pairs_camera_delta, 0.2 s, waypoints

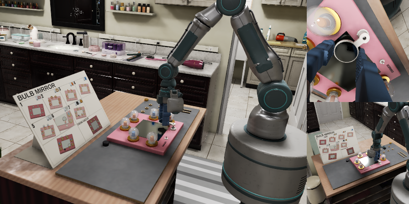R 57 99 1228, -4 96 28, 24 28 -93, 51. Base. Camera 609, 6 -93 -37

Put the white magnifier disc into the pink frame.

position x=+0 y=+6 z=+3 grip=-6 | base forward=+0 left=+0 turn_left=+0.0
